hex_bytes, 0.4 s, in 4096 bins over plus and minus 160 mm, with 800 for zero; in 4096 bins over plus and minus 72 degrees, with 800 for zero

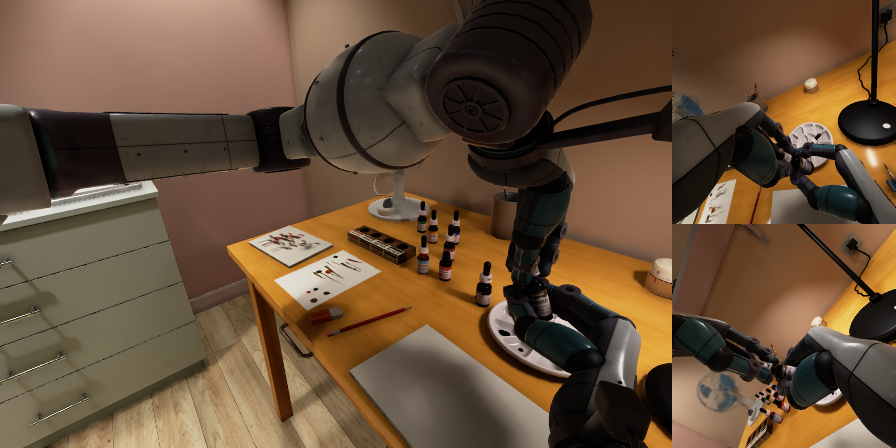R 216 261 328, -26 1 97, 97 0 26, 0, tips 22 55 149, 31 68 152, 9 64 150. L 215 212 323, 3 100 0, -63 2 -77, 5, tips 20 -45 152, 36 -73 155, 7 -68 154. Base. Camera 410, -3 40 91, 100 7 0

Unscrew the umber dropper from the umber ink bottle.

800800800800800800FF07FF84A7D680B8028108017EF7FF7F98018067FD8007AAFFF8008008007F38277E380F7D9820800800800
